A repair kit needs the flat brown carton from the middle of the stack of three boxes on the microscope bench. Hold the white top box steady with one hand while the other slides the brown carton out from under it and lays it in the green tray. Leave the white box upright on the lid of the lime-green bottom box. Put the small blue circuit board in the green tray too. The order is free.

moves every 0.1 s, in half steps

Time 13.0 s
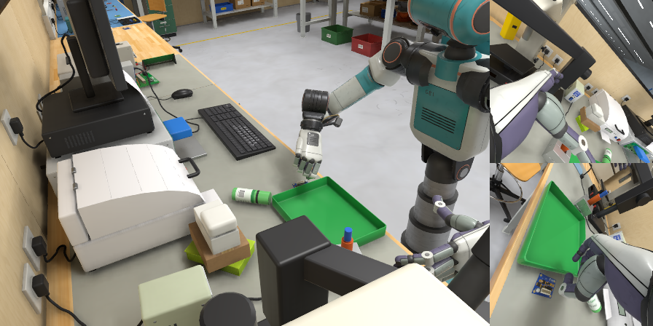C533 R533664475471596500503501400012t517526604i517569605m506536585r491531578l482531569e562657567 L562615364429517568568491573093t514537605i521369599m504368603r487368599l468376577e647668392

R478508551501470493500
R482516545501474493500
R489532529500482496500
R496546514
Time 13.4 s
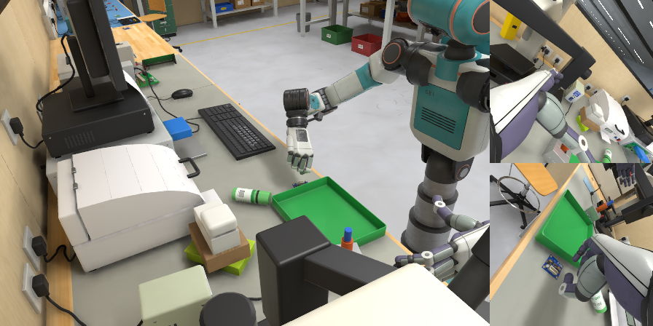C533 R529667483476597495521500402012t517526604i517569605m506536586r491531578l482532570e564653576 L562615364429517568568491573093t514537605i521369599m504368603r487368599l468376577e647668392

R502544503500498500500
R500532500
R500516500
hold
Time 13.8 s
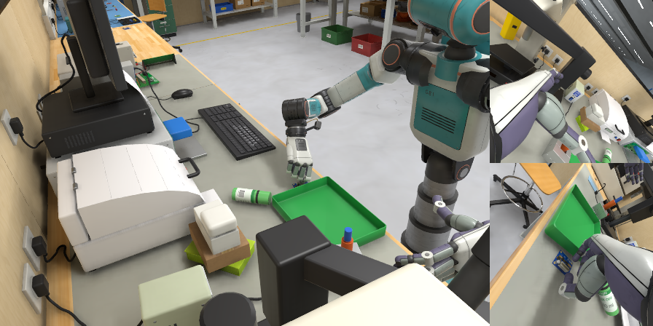C533 R529675484476597494523500403012t517526604i517569605m506536586r491531578l482532570e567654578 L562615364429517568567491573093t514537605i521369599m504368603r487368599l468376577e647668392

hold
hold
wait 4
R502510499t500503500i500497500e506510494
R503520498500502500500t500505500i500495500
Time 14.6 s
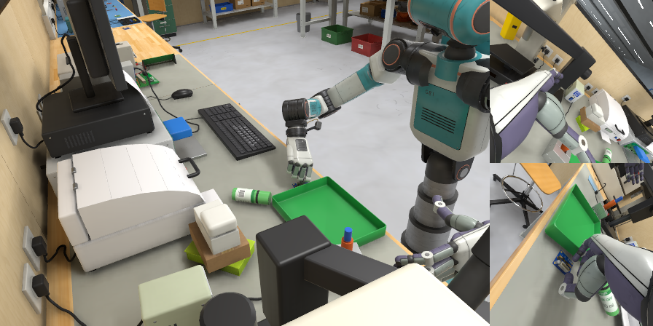C533 R529675484476597495523500403012t517526604i517569605m506536586r491531578l482532570e567655577 L562615364429517568567491573093t514537605i521369599m504368603r487368599l468376577e647668392

R502526499t500502500i500499500
R501526502t500502499i500498499m500500499r500499499l501500500
R501520502502500499500t501504498i501496498m500498496r500499496l501500497
R502508499t501506498i501494497l502499496
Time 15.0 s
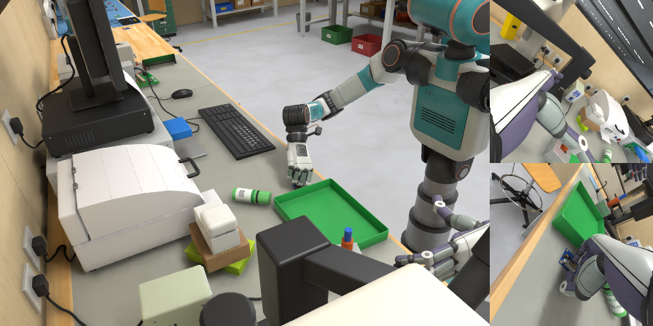C533 R529680484476597494522499402007t517530603i518566604m506536586r491531578l482532570e569657577 L562615364429517568567491573093t514537605i521369599m504368603r487368599l468376577e647668392

Ri501495499m500498496r500499496
Rt500502500i500498500m500498496r500499496l502499496
Rt500502500i500498501m500498496r500499496l501499496
Rt500502500m500499496r500499496l501499496
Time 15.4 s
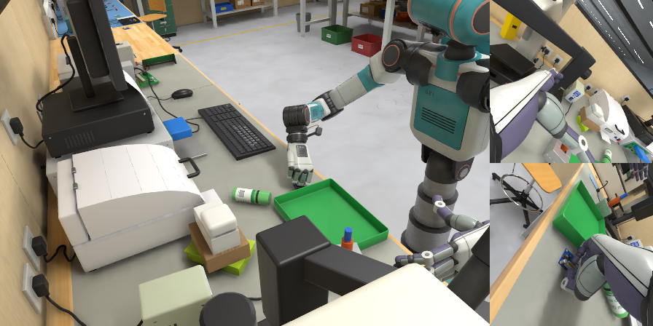C533 R529681484476597495522500402000t518535602i519560602m507533580r492530573l483530564e569657577 L562615364429517568567491573093t514537605i521369599m504368603r487368599l468376577e647668392

Ri500499500m500499496r500499496l501499496
Rt500502499m500499496r500499496l501500497
R500500500t500506499i501495499m500499496r500499496
R500496500m500499496r500499496l500501499
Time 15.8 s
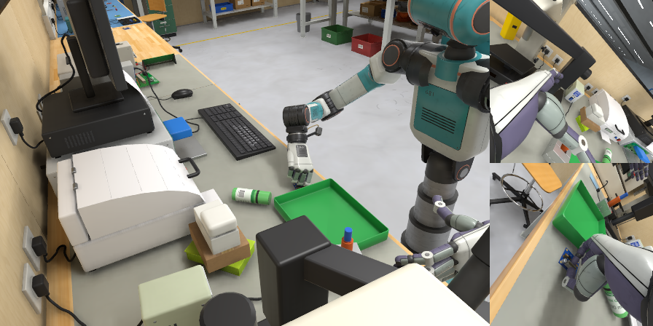C533 R529680484476597495522500402000t518537602i519558602m507532575r492528569l484530559e569657577 L562615364429517568567491573093t514537605i521369599m504368603r487368599l468376577e647668392

R500490500r500500496l500501499
R500484500i500497499m500500497r500500496l500501499
R500474500t500502499i500498499m500501499l500501500
R500464500m500501501r500501499l500500502
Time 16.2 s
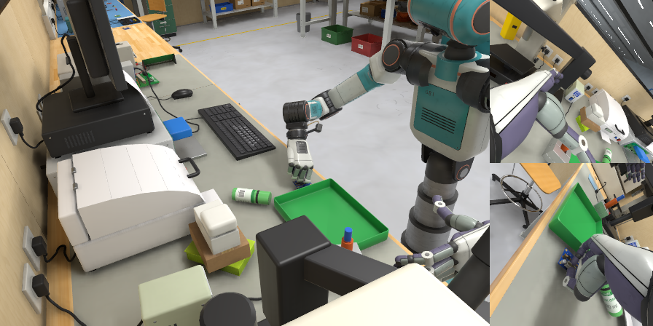C533 R529677484476597495522500402000t517538603i519558603m507532572r492528566l483531557e568656577 L562615364429517568567491573093t514537605i521369599m504368603r487368599l468376577e647668392

R500452500m500501503r500501500l500500504
R500448500m500501503r500501501
R500458500
R500474500
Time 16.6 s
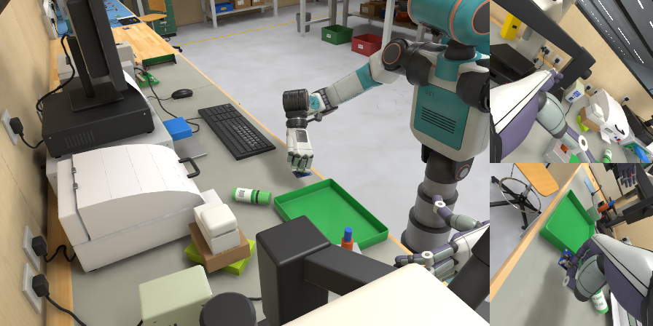C533 R529667484476597495522500402000t517538603i519558603m507533575r492529568l483531560e564653576 L562615364429517568567491573093t514537605i521369599m504368603r487368599l468376577e647668392

R502486499
Rt501502499m500500502r499500500l501500502
R501500502
hold
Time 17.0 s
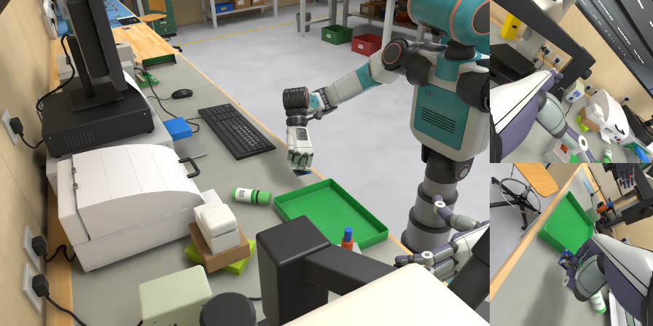C533 R529666484476597495522500402000t518538603i519558603m507533576r492529569l483530561e563652576 L562615364429517568567491573093t514537605i521369599m504368603r487368599l468376577e647668392

hold
hold
R505498488500504500500
R511496471500508500500
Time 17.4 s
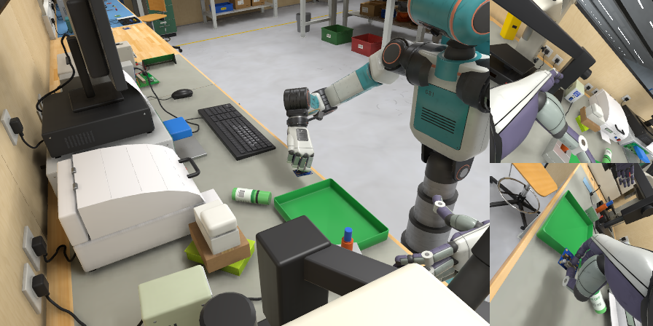C533 R530666482476597495520500402000t518538603i519558603m507533576r492529569l483530561e563653575 L562615364429517568567491573093t514537605i521369599m504368603r487368599l468376577e647668392

R522494446500516500500
R531494425500522500500e485532426
R538492409500526500500e485536405
R541490401500528500500e486532393
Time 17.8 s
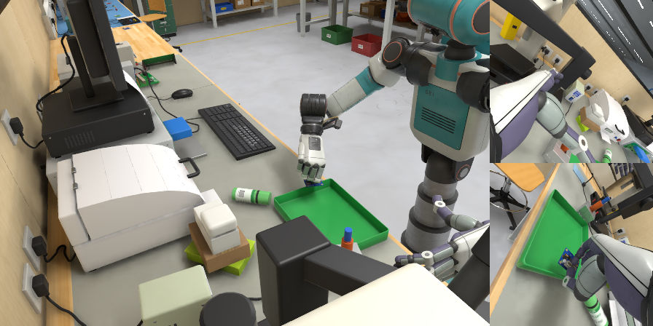C533 R536665468476597499506500400000t518538603i519558603m507533576r492529569l483530561e560659560 L562615364429517568567491573093t514537605i521369599m504368603r487368599l468376577e647668392

R540490399500528500500e489526387
R540492399498528501500t500503499
R542494400498528501500
R542498403500528500500t500504498m500500499r500500498l501501500
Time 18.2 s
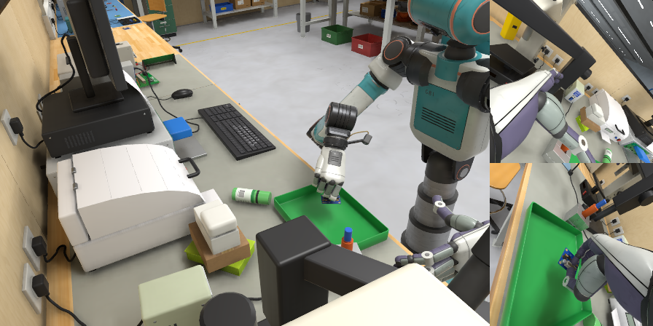C533 R546663444477597505482500402000t518538604i519558603m507533576r492529569l483530561e559663535 L562615364429517568567491573093t514537605i521369599m504368603r487368599l468376577e647668392

R534510414500522500500t501504498i501496498m500500497r500500497l501501499
R529526429499514503500i501497498r500500496l501500498e508500440
R525542442i501496498m500500497e501496469
R519548452t501505498m500500497r500500496l501500498e508502482
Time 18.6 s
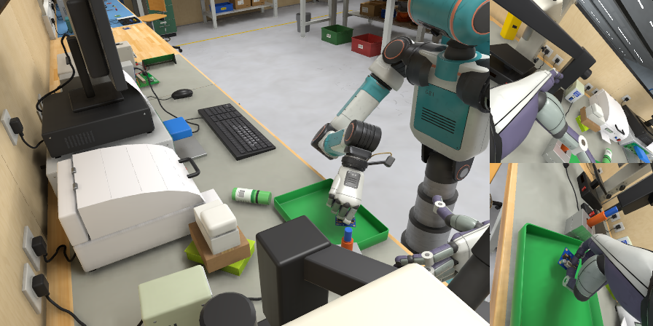C533 R551670428476597507473500404000t518538603i519558603m507533573r492529566l483531559e560663520 L562615364429517568567491573093t514537605i521369599m504368603r487368599l468376577e647668392

R514546467499500498500t501505497i501495497e515510489
R511540480t501506497m500500498
R507532492t500505497i500496498m500500498l501500499
R501522497t500503499i500498499m500500499
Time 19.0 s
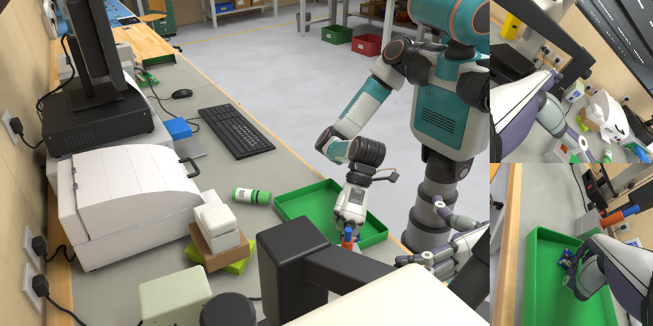C533 R553678424477597507472500404000t518538603i520558603m507533571r492529564l483531557e563665519 L562615364429517568567491573093t514537605i521369599m504368603r487368599l468376577e647668392

R500512500t500501500i500499500m500500501r500500499l500500501
Rt500499500i501500500r500500501l500500501
Ri501500500m500500501
Rt500499500i500501500
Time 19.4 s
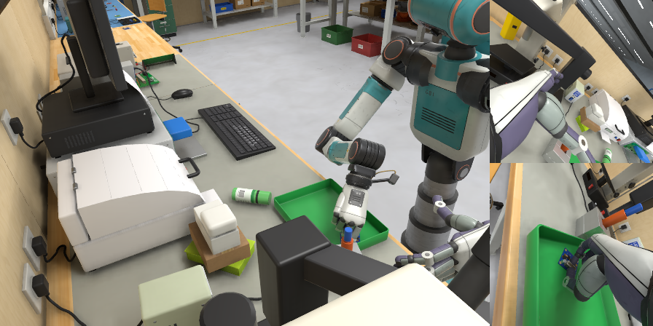C533 R553679424477597507472500404000t518537603i520559604m507533572r492529565l482531558e564666519 L562615364429517568567491573093t514537605i521369599m504368603r487368599l468376577e647668392

Rt501498500
Rt500496501i499503500
Rt500492501i498508502m500501505r500500503l500500503
Ri498510502m500502508r499501505l500500505
Rt500496500i498509502m499502509r499501506l500501509
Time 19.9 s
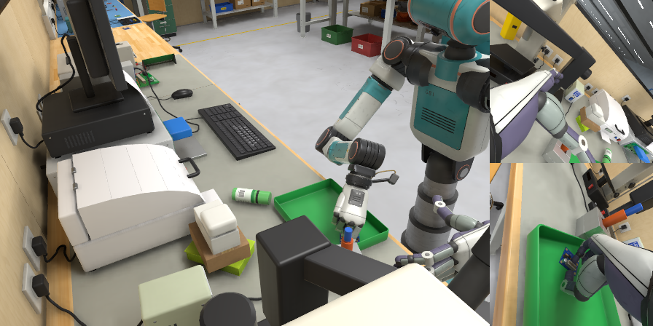C533 R553679424477597507473500404004t518530604i518564604m507534576r492529568l482531560e564666519 L562615364429517568567491573093t514537605i521369599m504368603r487368599l468376577e647668392

Ri498507502m500501504r499501506
Rm500501503r500502504
Rm500501503r500501503l500502504
Rr500501503l500501502
Ri499502502m499501503l500501502
